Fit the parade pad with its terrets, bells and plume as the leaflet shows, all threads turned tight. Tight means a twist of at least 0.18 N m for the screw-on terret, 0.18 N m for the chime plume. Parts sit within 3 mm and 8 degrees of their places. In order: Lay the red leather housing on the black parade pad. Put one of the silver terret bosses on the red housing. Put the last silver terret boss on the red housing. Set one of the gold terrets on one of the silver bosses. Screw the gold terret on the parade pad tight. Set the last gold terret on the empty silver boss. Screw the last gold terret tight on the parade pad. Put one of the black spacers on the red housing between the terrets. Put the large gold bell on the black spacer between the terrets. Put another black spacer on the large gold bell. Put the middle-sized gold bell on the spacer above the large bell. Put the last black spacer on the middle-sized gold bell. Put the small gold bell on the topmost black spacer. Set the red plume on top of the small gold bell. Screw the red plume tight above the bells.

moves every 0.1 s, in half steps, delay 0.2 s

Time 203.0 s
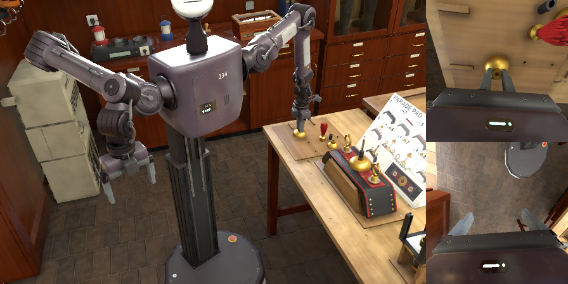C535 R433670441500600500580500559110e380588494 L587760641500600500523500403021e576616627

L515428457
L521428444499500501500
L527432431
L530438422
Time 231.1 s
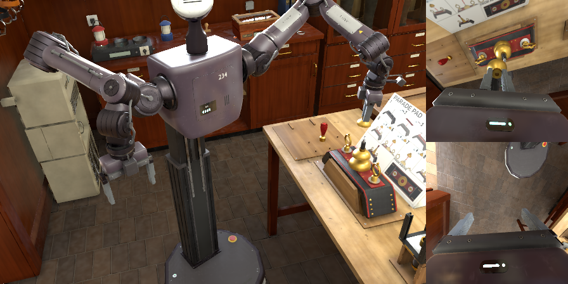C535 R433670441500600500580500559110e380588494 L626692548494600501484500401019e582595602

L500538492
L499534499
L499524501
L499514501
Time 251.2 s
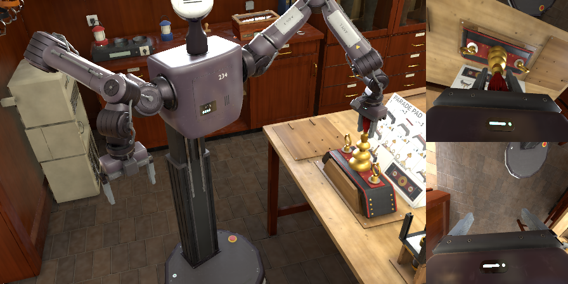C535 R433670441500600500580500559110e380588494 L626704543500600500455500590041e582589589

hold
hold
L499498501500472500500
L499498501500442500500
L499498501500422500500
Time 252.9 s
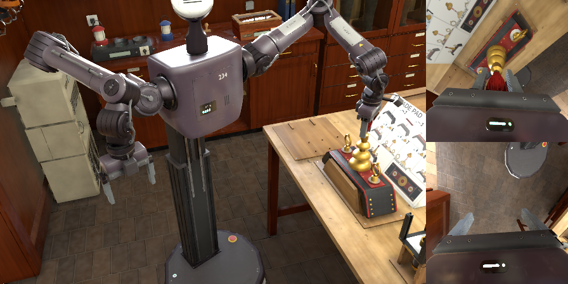C535 R433670441500600500580500559110e380588495 L626704543500600500446500416041e588605602

L497498503500398500500
L499498501500400500500e504510501
L499498501500400500500e501500496
L497498500500400500500
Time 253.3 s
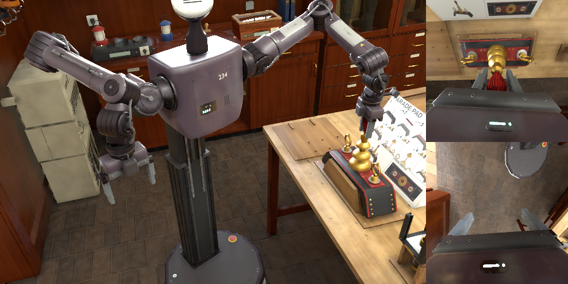C535 R433670441500600500580500559110e380588495 L626704543500600500521500402041e590610604

L497498500500400500500e501496493
L497500503500400500500
L497498503500400500500e501496496
L497498503500400500500
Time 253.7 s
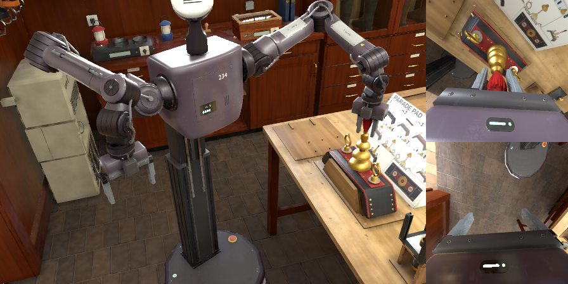C535 R433670441500600500580500559110e380588495 L626704543500600500583500444041e590610604

L497498500500404500500e501500496
L497500500500418500500e498488490
L499498501500438500500
L499498501500468500500
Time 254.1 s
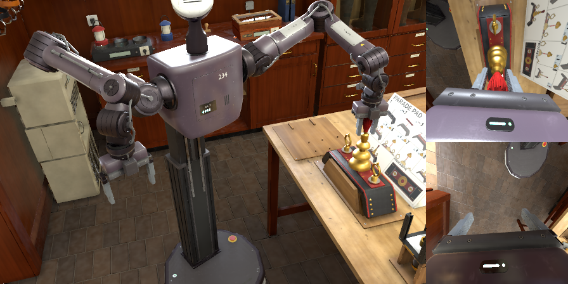C535 R433670441500600500580500559110e380588494 L626704543500600500599500516041e590611604

L497498503500490500500
hold
L497498503500500500460
hold
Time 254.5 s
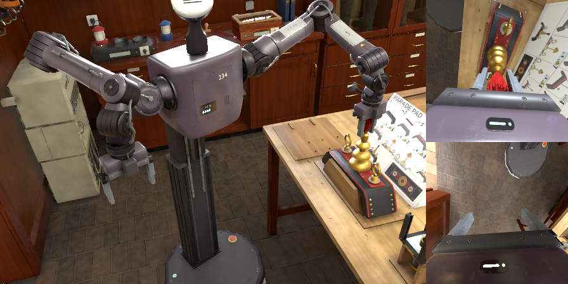C535 R433670441500600500580500559110e380588495 L626704543500600500590500544041e590610604

hold
hold
hold
hold
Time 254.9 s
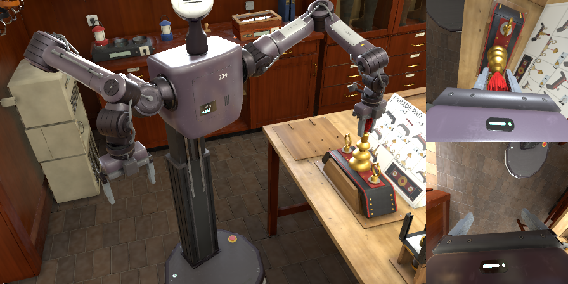C535 R433670441500600500580500559110e380588495 L626704543500600500590500544031e590610604

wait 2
L497498500500528500500
L497498500500558500500
L497498500500580500500
L497498500500594500500
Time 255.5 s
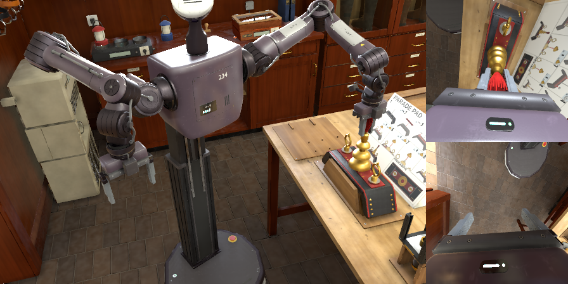C535 R433670441500600500580500559110e380588495 L626704544500600500593500536028e590610604

L497498500500600500500
L497498500500600500500e492470482
L497498500500600500500
L497498500500600500500
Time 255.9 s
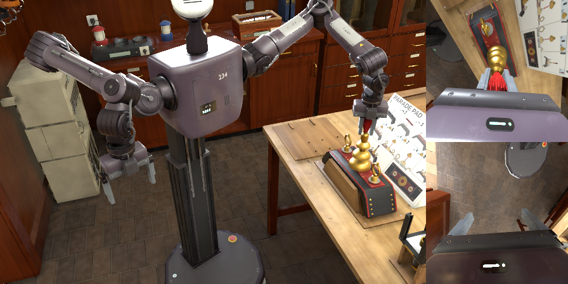C535 R433670441500600500580500559110e380588494 L626704544500600500595500469028e589605602

L497498500500600500500
L497498500500602500500
L497498500499600499500
L497498500500600497500
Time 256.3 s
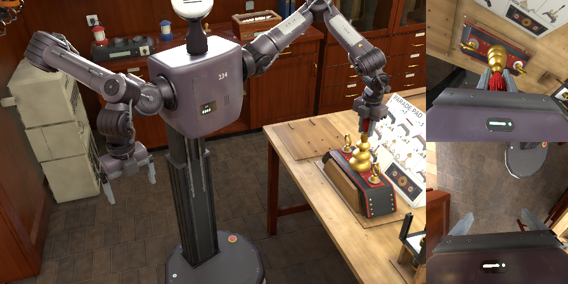C535 R433670441500600500580500559110e380588494 L626704543499600500547500412028e587599598

L497498500499600499500e487470472
L496498502500600500500
L496498502500600500500e495488485
L496498502500600500500e500496494
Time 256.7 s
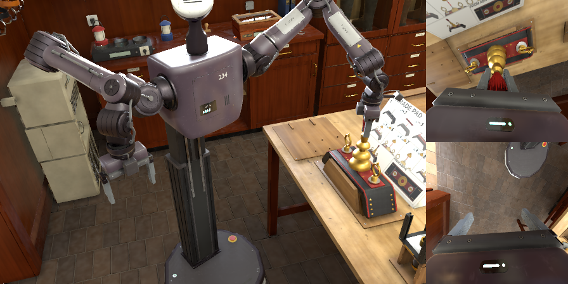C535 R433670441500600500580500559110e380588494 L626704543500600500472500404028e584593593

L497498500499600499500e500500497
L497498500499600499500e501502499
L497498500500600500500e503504500
L496498502500600500500e503504500
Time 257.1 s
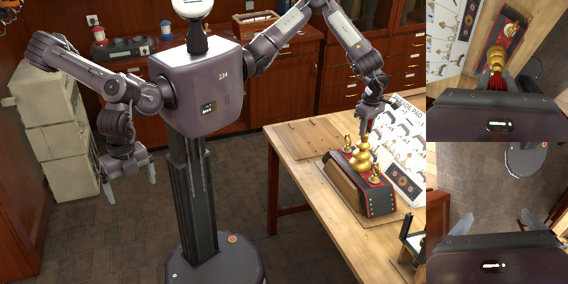C535 R433670441500600500580500559110e380588495 L626704543500600500413500451028e583591591

L497498500500600500500e503502500
L497498500500602500500e501498496
L497498500500602500500e501500499
L497498500500596500500
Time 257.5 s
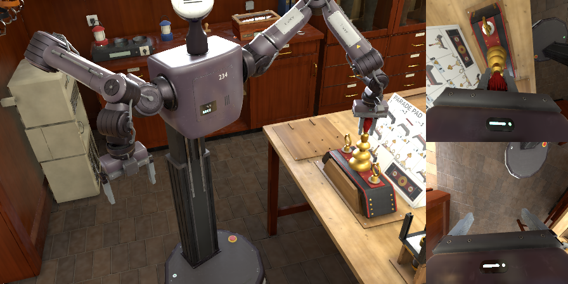C535 R433670441500600500580500559110e380588495 L626704543500600500403500525028e583591591

L497498500499580499500
L497498500499560499513
L497496500499534499500
hold
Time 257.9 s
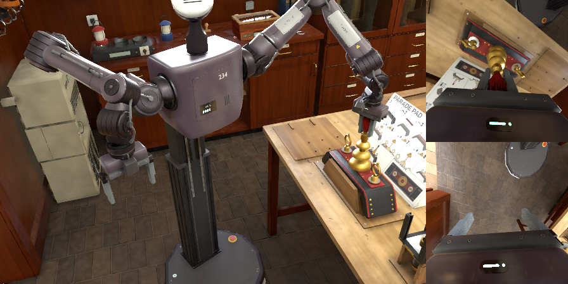C535 R433670441500600500580500559110e380588494 L626704543499600500442500582028e582590589

hold
hold
L499500504500500500500
L500500503
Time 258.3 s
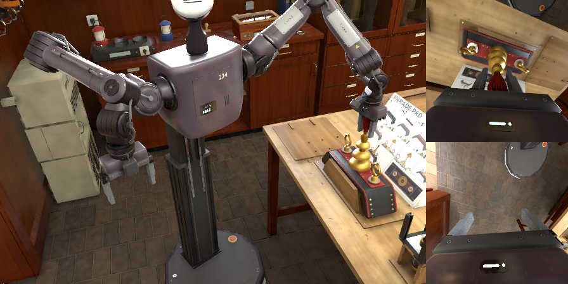C535 R433670441500600500580500559110e380588495 L626704543500600500456500590041e581588588

hold
hold
L499498501500472500500
L497498503500442500500
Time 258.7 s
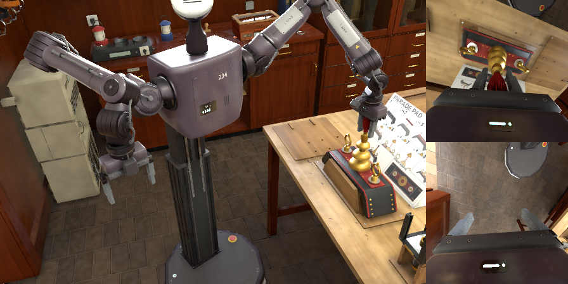C535 R433670441500600500580500559110e380588495 L626704543500600500456500590041e582588588

L497498503500420500500
L499498501500406500500
L499500501500400500500
L499500501500400500500
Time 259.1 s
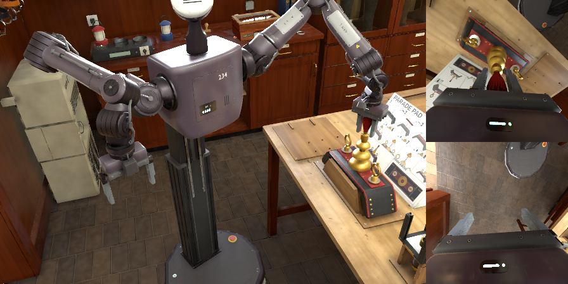C535 R433670441500600500580500559110e380588495 L626704543500600500425500566041e583591592

L499498501500400500500
L499498501500400500500
L496498502500400500500
L497498500500400500500
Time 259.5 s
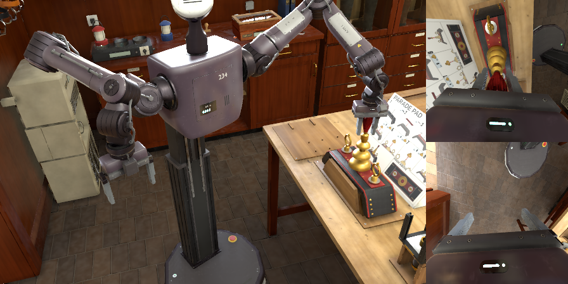C535 R433670441500600500580500559110e380588494 L626704543500600499400500496041e586597597

L499498501500400500500
L497500503501400501500
L497500503500400500500
L499498501501400499500
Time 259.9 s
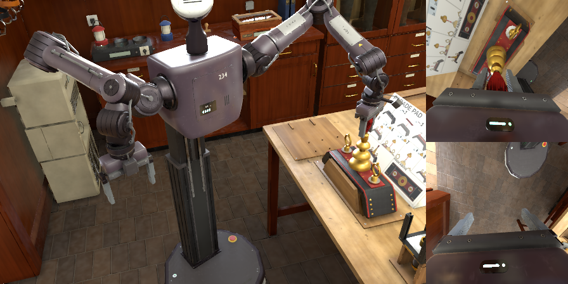C535 R433670441500600500580500559110e380588495 L626704543500600499431500427041e588603601

L497498500500400500500
L497500500500400500500
L499498501500400500500
L499498501500400500500e503504497
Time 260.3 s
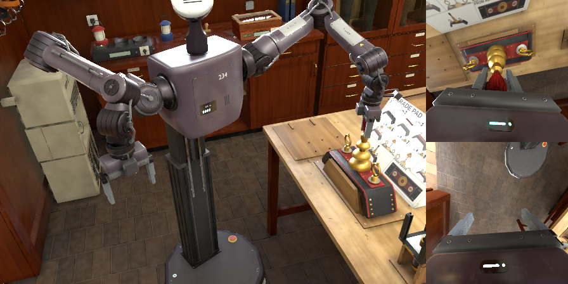C535 R433670441500600500580500559110e380588494 L626704543500600500501500400041e589608603

L497500503500400500500
L497498503500400500500e500494494
L497498503500398500500
L497496500500400500500e501498496
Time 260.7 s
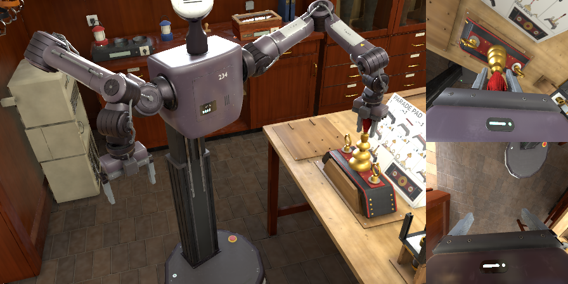C535 R433670441500600500580500559110e380588495 L626704543500600500570500429041e590611604

L497500500500400500500e500494494
L499498501500402500500
L497498503500418500500e501498496
L497498503500440500500e498488493
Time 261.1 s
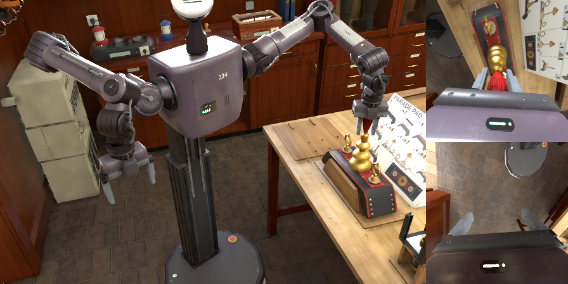C535 R433670441500600500580500559110e380588495 L626704543500600500600500498041e590610604

L499498501500468500500
hold
hold
L497498503500500500460
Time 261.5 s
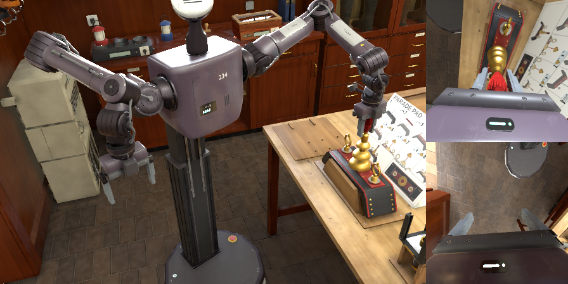C535 R433670441500600500580500559110e380588495 L626704543500600500590500543041e590609604

hold
hold
hold
hold
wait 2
